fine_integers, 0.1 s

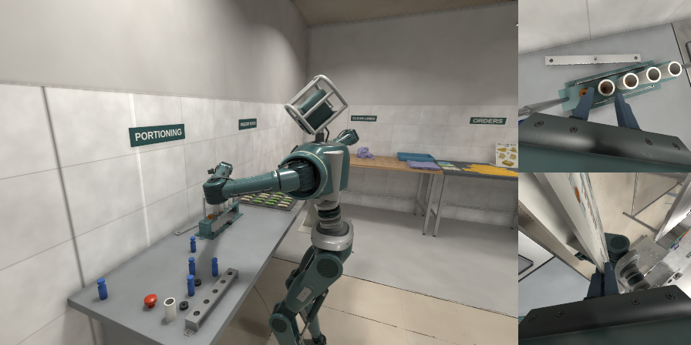R 108 -409 187, -40 61 -68, -87 -1 50, 2. L 537 44 172, 40 -20 -89, -46 -89 -1, 38. Base. Camera -145 1074 638, 38 -89 -25, -92 -39 1
10823,-40894,18735,-17975,21413,12085,246,53684,4358,17219,28717,-7016,6910,3790,0,0,0

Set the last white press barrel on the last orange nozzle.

10814,-40875,18784,-17975,21429,12110,29,51657,8004,18294,29407,-5082,7077,5024,-1,4,0
